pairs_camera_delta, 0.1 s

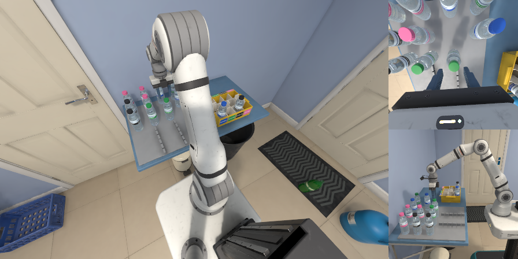R -171 -203 754, -1 60 80, 89 -36 27, 50. Base. Camera 692, 0 -60 -80

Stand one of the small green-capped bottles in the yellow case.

position x=+1 y=+5 z=+9
